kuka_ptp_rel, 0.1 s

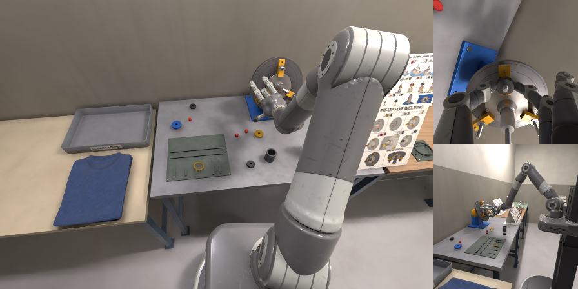R joints 18 37 5 119 141 49 152, 756 -78 1048, 90 11 -42, 34 44 83, 34, tips 0 -31 175, 30 108 170, 0 27 177, -30 95 176. Torso joints 834. Base. Head 0 54. Camera 13 157 1694, 59 0 -81, 0 -100 0

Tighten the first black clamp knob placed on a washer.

PTP_REL {A1 -0.05, A2 -0.03, A3 0.00, A4 0.01, A5 0.08, A6 -0.03, A7 -0.02}
GRIP(18.8)
SET_thumb({thumb_x 0.0, thumb_y 1.0, thumb_z 0.0})
